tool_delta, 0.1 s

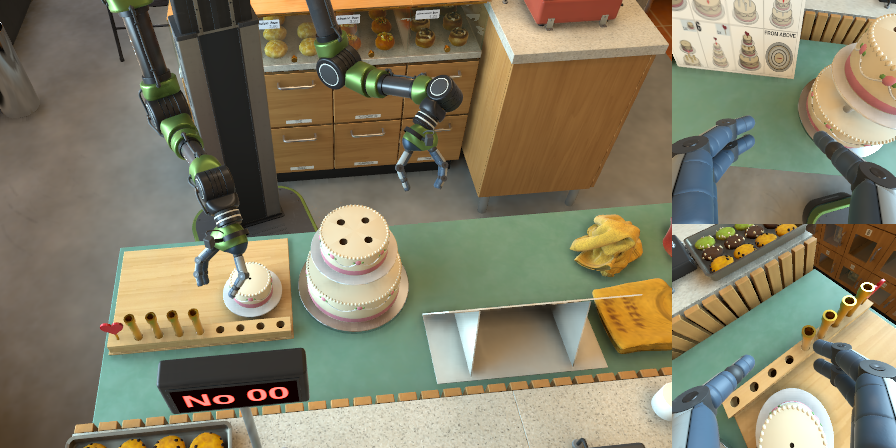R -284 1181 779, -28 74 -61, -89 4 45, 64, tips 0 -41 146, 12 39 147, -12 40 147. L 215 1152 1070, 7 74 -66, -99 0 -11, 64, tips 0 41 146, 12 -40 147, -12 -40 147. Base. Camera 2169, -1 78 63, 100 1 0

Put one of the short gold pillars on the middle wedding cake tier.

R515531542485506509501t500500500i500500500m500500500 L500500500500500500499t500500500i500500500m500500500 B500500500
